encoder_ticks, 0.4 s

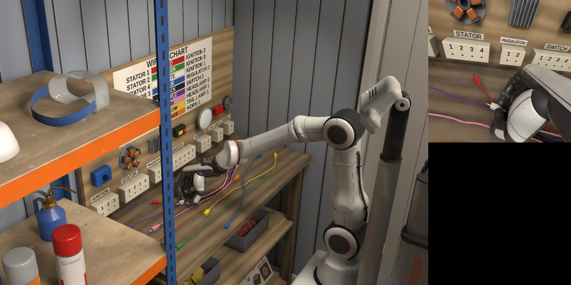R joints 1 3 120 27 19 -8, 647 72 -1, 13 40 -91, 95 -30 0, 0, tips 25 51 154, 27 79 156, 9 61 95, -14 58 85, -30 58 77. Torso joints 277. Base. Camera -291 1284 1011, 50 -74 -45, -83 -56 1
2062,2078,3418,2361,2267,1961,0,25,51,154,27,79,156,9,61,95,-14,58,85,-30,58,77,277,0,0,2048

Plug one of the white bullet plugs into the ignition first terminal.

2062,2078,3418,2363,2266,1959,5,25,46,155,25,87,157,9,61,103,-14,57,93,-29,55,82,276,0,0,2048
